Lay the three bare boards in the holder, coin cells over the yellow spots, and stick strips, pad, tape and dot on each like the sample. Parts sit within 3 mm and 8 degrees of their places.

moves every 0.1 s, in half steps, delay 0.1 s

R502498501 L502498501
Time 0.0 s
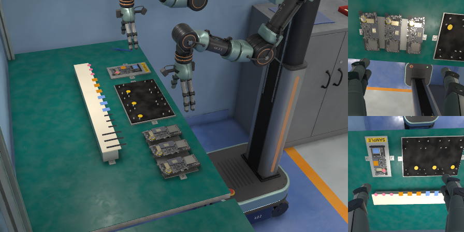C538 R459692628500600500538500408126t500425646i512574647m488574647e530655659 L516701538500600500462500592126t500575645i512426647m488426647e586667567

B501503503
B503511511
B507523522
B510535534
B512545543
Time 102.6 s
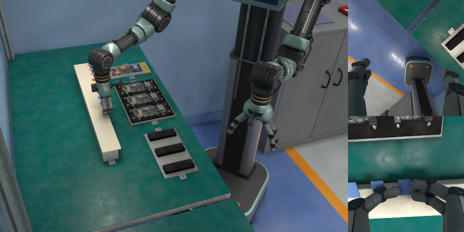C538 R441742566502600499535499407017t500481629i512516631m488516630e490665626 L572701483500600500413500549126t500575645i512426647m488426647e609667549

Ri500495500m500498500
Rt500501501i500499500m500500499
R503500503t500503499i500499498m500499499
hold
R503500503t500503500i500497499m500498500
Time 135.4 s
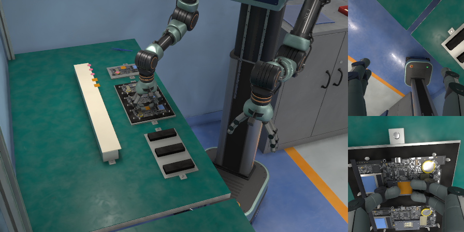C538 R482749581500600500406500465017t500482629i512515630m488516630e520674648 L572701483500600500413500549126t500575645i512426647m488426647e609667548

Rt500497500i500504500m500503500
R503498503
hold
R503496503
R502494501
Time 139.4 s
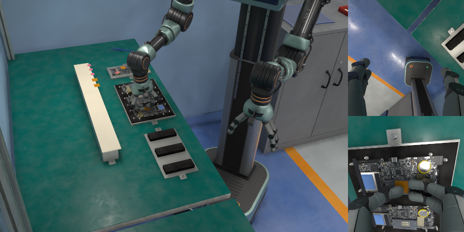C538 R480749580510599503407510465007t500488630i512511630m488511631e514673645 L572701483500600500413500549126t500575645i512426647m488426647e609667548

R502496501498500509500
R503496503496496509500
R503496503496492509500
R503500503496490509500
R502502501495494512500
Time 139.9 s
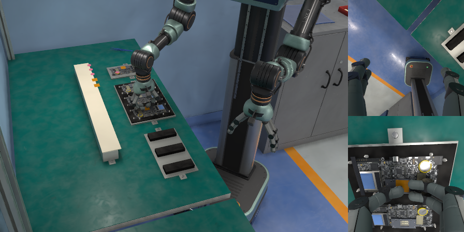C538 R480748581503600501408503462006t500488629i512511630m488511631e517674647 L572701483500600500413500549126t500575645i512426647m488426647e609667548

R502504501496498509500
R503504503
R500502502499500502500
Rm500500499
Rt500497501i500502501m500502500
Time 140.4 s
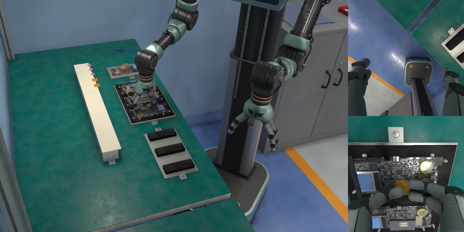C538 R480749580497600499408497460006t500488629i512511630m488511631e520674649 L572701483500600500413500549126t500575645i512426647m488426647e609667548

Rt500496501i500502500
R500502500t500494501i500503500m500504500
R498502500t500494501i500503500
Rt500494502m500503500
Rm500502500
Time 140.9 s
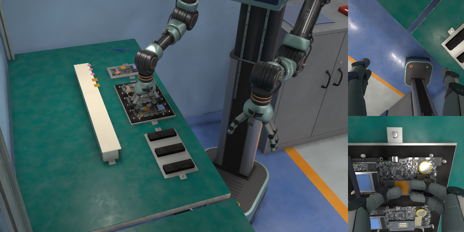C538 R480749580497600498408497460013t500485628i512514630m488514630e520674649 L572701483500600500413500549126t500575645i512426647m488426647e609667548

R500498502
R500496502
R502494501t500497502
R502494501t500498502m500499500
R502494501t500500501
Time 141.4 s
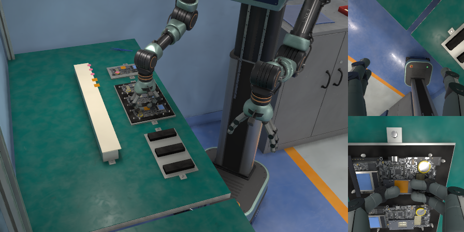C538 R480749580498600499408497460017t500481630i512515630m488516630e519674649 L572701483500600500413500549126t500575645i512426647m488426647e609667548

Rt500503499
hold
hold
R498496499499500504500
R495494495496500509500t500501500
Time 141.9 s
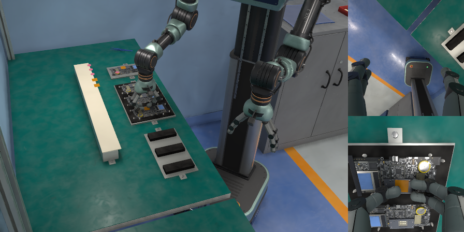C538 R480748580497600499408497460015t500483630i512515630m488515630e520674649 L572701483500600500413500549126t500575645i512426647m488426647e609667548

R494496493495500512500
R495498495495500512500
R495502497498500509500
R498504499
R500506500
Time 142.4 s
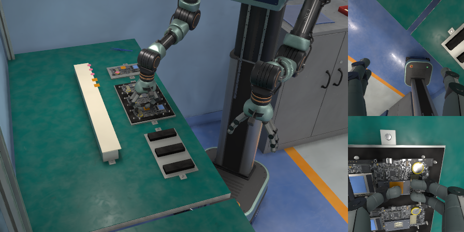C538 R478748579489599495409488460014t500484630i512515630m488515630e522674650 L572701483500600500413500549126t500575645i512426647m488426647e609667548

R500506502
hold
hold
Rt500499501
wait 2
R493488506500492500500t500492502i500506500m500506500
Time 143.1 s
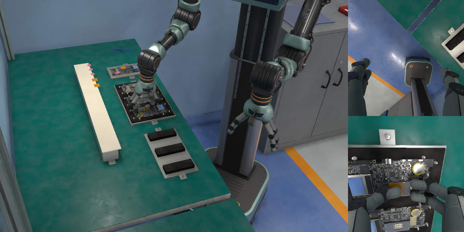C538 R478749579489599496409488460013t500485629i512515630m488515630e522674649 L572701483500600500413500549126t500575645i512426647m488426647e609667548

R483476513500482500500t500490502
R457468527502462500500t500493501
R432470542503444497500t500498499
R416474552505432497500t500501499
R416478552505430497500
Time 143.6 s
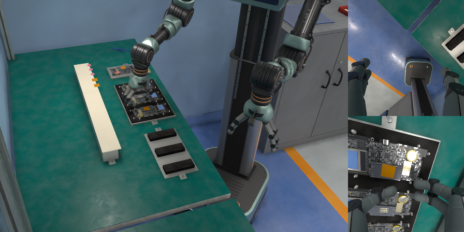C538 R469744583491599495422489439027t500476630i512521630m488520630e512671656 L572701482500600500413500549126t500575645i512426647m488426647e609667548

R416478552505430497500t500501500
R416478552506430499500
R414480553506430499500
R418484552505430497500
R416486552505430497500
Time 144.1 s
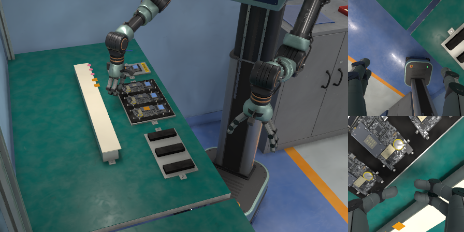C538 R447739597497600496473495404026t500478629i512521631m488521630e489659665 L572701483500600500413500549126t500575645i512426647m488426647e609667548

R417492554506430499500
R427500545504438499500
R441506537504448499500
R465512523504466499500
R485516512502482501500
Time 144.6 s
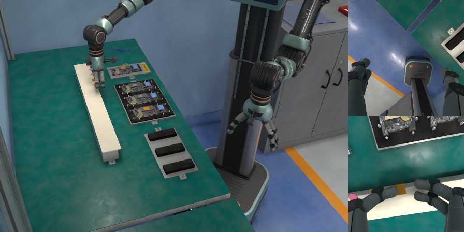C538 R427738608501600499528499404026t500478629i512521631m488521630e478651663 L572701483500600500413500549126t500575645i512426647m488426647e609667548

hold
R502502501
hold
hold
hold
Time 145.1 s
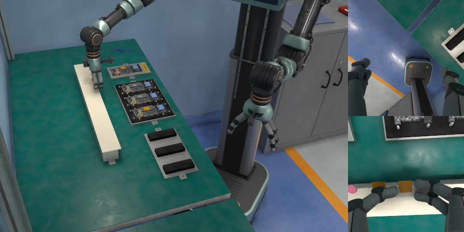C538 R424741610501600500536500407026t500478629i512521631m488521630e478652661 L572701483500600500413500549126t500575645i512426647m488426647e610667548

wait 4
R504500501
R504504501500498500500
R502504501500496500500
R502502500
hold
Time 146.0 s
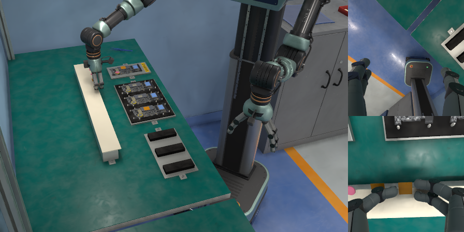C538 R425742610501600500537500407026t500478629i512521631m488520630e478653661 L572701483500600500413500549126t500575645i512426647m488426647e609667548

hold
Rt500505500i500495500m500496500
hold
Ri500495500
Rt500498500i500495500m500496500
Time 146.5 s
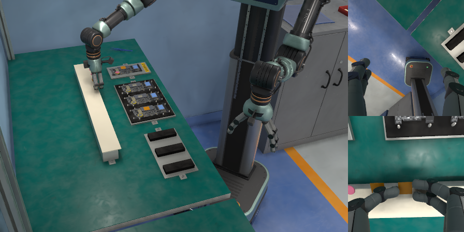C538 R425742610500600500537500407019t500481629i512517631m488517630e478653660 L572701483500600500413500549126t500575645i512426647m488426647e609667548

Ri500495500m500496501
R504498499t500499500i500499500m500501500
R502498501t500501500m500501500
Rt500503500i500500499m500501500
Rm500499500
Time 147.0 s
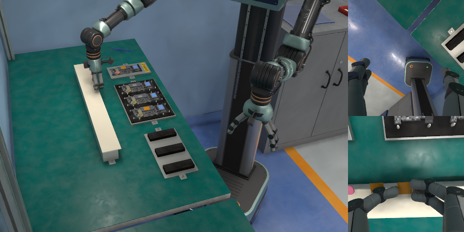C538 R425742610501600500537500407018t500480629i512514631m488516630e478653660 L572701483500600500413500549126t500575645i512426647m488426647e609667548

hold
Ri500499500
hold
hold
R512486499500510500500
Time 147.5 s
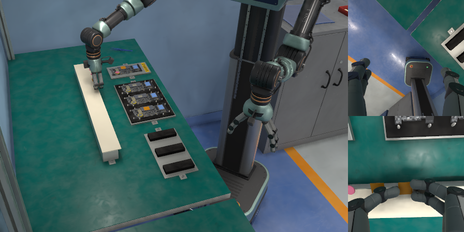C538 R425742610501600500537500407017t500481629i512515631m488515630e478653660 L572701483500600500413500549126t500575645i512426647m488426647e609667548

R524476498500522500500
R544474495500542500500
R566484492500560500500
R578494489500570500500
R580500488500570500500
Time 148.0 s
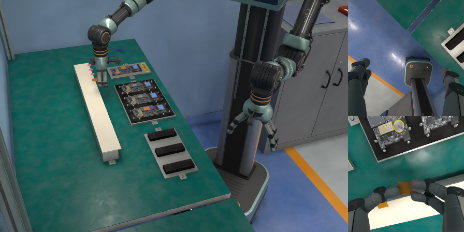C538 R435738608500600500505500400017t500481629i512515631m488515630e480651666 L572701483500600500413500549126t500575645i512426647m488426647e609667548

R580504488500572500500
R580508488500572500500
R578510489500572500500
R576512489500570500500
R576514489500570500500
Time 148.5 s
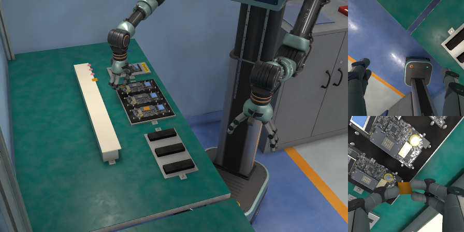C538 R454740605500600500444500417017t500481629i512515631m488515630e489655671 L572701483500600500413500549126t500575645i512426647m488426647e609667548

R574516490500568500500
R570518491500566500500
R562520493498558500500
R540520494498540500500
R522520497500522500500
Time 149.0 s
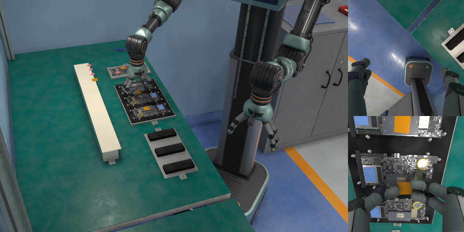C538 R472745603500600500409500460017t500481629i512515631m488515630e504662672 L572701483500600500413500549126t500575645i512426647m488426647e609667548

R508512500
R502504501
hold
hold
hold
hold
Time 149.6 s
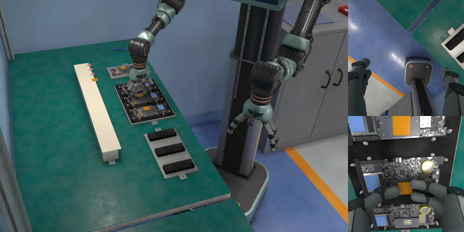C538 R473747603500600500406500465017t500481629i512515631m488515630e508664670 L572701483500600500413500549126t500575645i512426647m488426647e609667548

hold
R500498502
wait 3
R502502501
R502506501500502500500
R502508501
hold
Rt500501500i500499500m500500501
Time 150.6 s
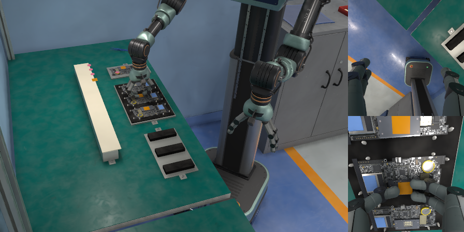C538 R473749603500600500406500466017t500481629i512515631m488515630e508665670 L572701483500600500413500549126t500575645i512426647m488426647e609667548

Rt500499500i500501500m500501500
Rt500498500i500502500m500502500
hold
Rt500499500
Rt500498500i500503500m500503500
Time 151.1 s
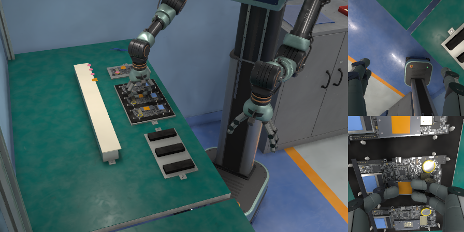C538 R473749603500600500406500466020t500480630i512516631m488517630e508665670 L572701483500600500413500549126t500575645i512426647m488426647e609667548

R502500501m500502500
Rt500499500i500502500
R504498501
R502496501
R502494501
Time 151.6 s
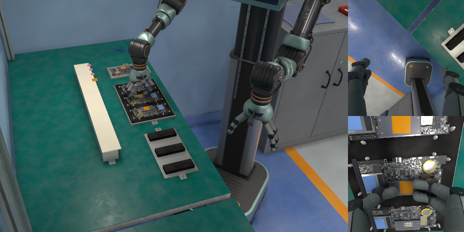C538 R473749603500600500406500466023t500478629i512518631m488519630e508665670 L572701483500600500413500549126t500575645i512426647m488426647e609667548

R502492501
hold
R500496502
hold
hold
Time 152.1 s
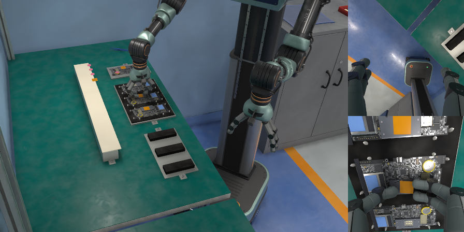C538 R473748603500600500406500466023t500478630i512518631m488519630e508664670 L572701483500600500413500549126t500575645i512426647m488426647e609667548

R493496498498500507500
R486496495495500514500
R482496494494500516500
R483498496494500516500
R487500497
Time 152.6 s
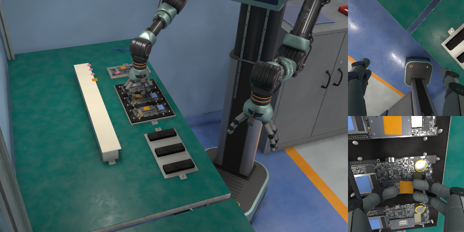C538 R470748602492600497407491466023t500478630i512518631m488519630e509664671 L572701483500600500413500549126t500575645i512426647m488426647e609667548

R495504497
R498504499
R500506500
hold
hold
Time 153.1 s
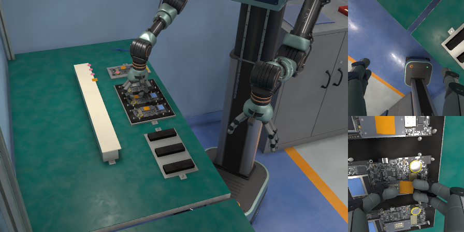C538 R468749601489599496407488466023t500479629i512518631m488519630e509664671 L572701483500600500413500549126t500575645i512426647m488426647e609667548

Rt500499501
hold
hold
R500498502504500493500t500499502
R500494500506500484500t500498502
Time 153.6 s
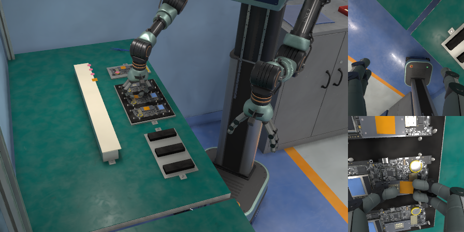C538 R468749601489599496407489466023t500479628i512518631m488519630e509664671 L572701483500600500413500549126t500575645i512426647m488426647e609667548

R502494501507500480500
R504494501506500482500t500499500
R508496506506500484500t500501499
R512496505503500489500
R516496506502500493500
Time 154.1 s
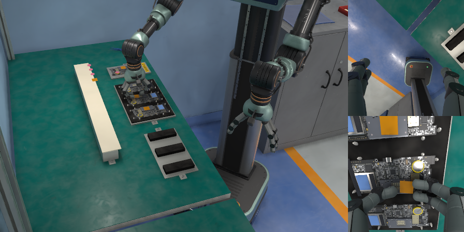C538 R469748602505600502406505465024t500477630i512518631m488519630e504665667 L572701483500600500413500549126t500575645i512426647m488426647e609667548

R516498506503500495500
R514498507
R512500505500500498500
R512500505
hold
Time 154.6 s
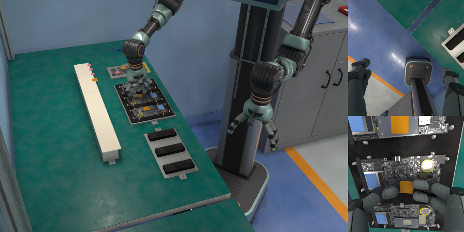C538 R473748603508600503407509466024t500478629i512518631m488519630e504664668 L572701483500600500413500549126t500575645i512426647m488426647e609667548

hold
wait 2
R502500500t500504500i500499500m500498500
R500500500503500495500t500503499i500498499
R498500500504500493500t500503500i500497500m500497500
R496498501502500493500t500501500i500499500m500499500
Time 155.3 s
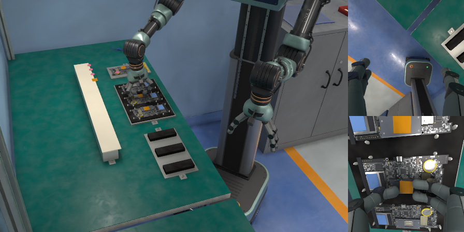C538 R473748603509599503407510466020t500480629i512518631m488518630e504665667 L572701483500600500413500549126t500575645i512426647m488426647e609667548

R496498499t500502499i500498499m500498499
R496498499t500504500i500497500m500496500
Ri500496500
R498498500499500504500t500501501i500500501m500500501
R498500500498500507500t500501500i500499500m500499500
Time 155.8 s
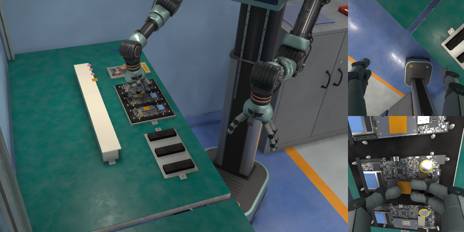C538 R472748603513599505407513466013t500484629i512514630m488514630e502665666 L572701483500600500413500549126t500575645i512426647m488426647e609667548

R500500500498500507500t500502500i500497500m500497500
Rt500500499i500499500m500499500
Rt500502499i500497499m500497499
Rt500500501i500499500m500499500
Rt500502499i500498499m500498499
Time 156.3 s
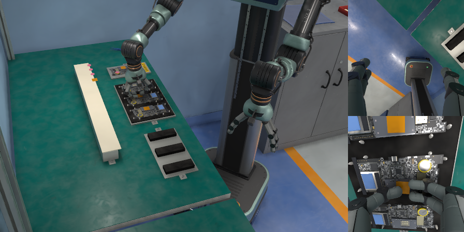C538 R471749603509600503407509466010t500485628i512512630m488512630e503665666 L572701483500600500413500549126t500575645i512426647m488426647e609667548

Rt500504499i500497499m500497499
Rt500505498i500496499m500496499
Ri500497499m500497499
Rt500503499i500498499m500498499
Rt500501500
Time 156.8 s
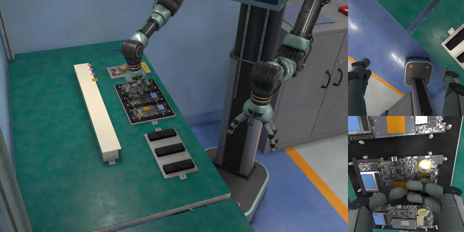C538 R471749603509600503407509466001t500490627i512508629m488508629e503665666 L572701483500600500413500549126t500575645i512426647m488426647e609667548

Rt500500501i500501501m500501501
Rt500499501
Rt500498501i500502501m500502501
R502496500499500504500t500498501
R502496500496498509500t500497502i500502501m500502501
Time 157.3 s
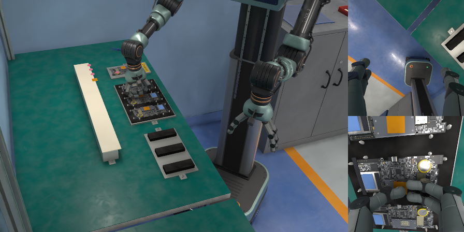C538 R471749603509600503407509466001t500490628i512509630m488509630e503665666 L572701483500600500413500549126t500575645i512426647m488426647e609667548

R501496498496492509500i500502501m500502501
Rt500499501
hold
hold
hold
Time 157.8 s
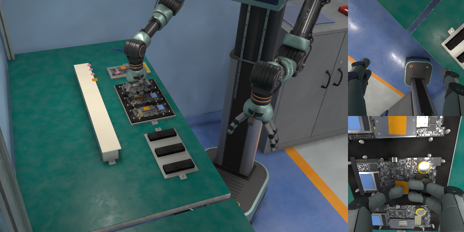C538 R471748602504600502408504462006t500488630i512511631m488511631e505665668 L572701483500600500413500549126t500575645i512426647m488426647e609667548

R500500500499496502500
R500500500499492504500
R502500500498494507500
R502502500494498510500
R502504501496500509500
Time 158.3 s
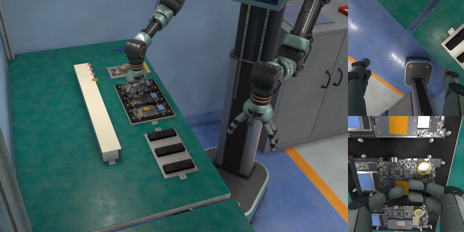C538 R471749602501600501409502459006t500488630i512511631m488511631e506665668 L572701483500600500413500549126t500575645i512426647m488426647e609667548

R502504501
hold
R500502502t500498501i500501500m500501500
hold
R500502502t500496501i500503500m500503500
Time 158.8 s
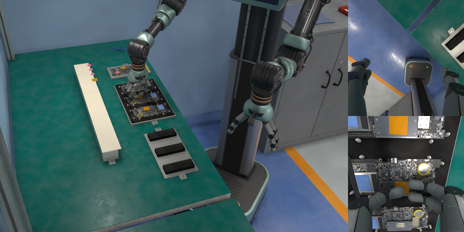C538 R471749602497600499409497459006t500488629i512511631m488511631e508665669 L572701483500600500413500549126t500575645i512426647m488426647e609667548

R498502500t500495501i500502500
Rt500495502
hold
hold
R500498502
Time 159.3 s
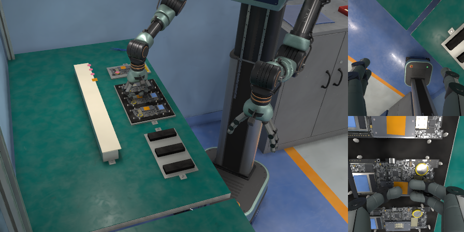C538 R470749601497600499409497459011t500485628i512513630m488514631e507665668 L572701483500600500413500549126t500575645i512426647m488426647e609667548

R502496501t500497503
R503494503
R503494503
Rt500499501
Rt500502499
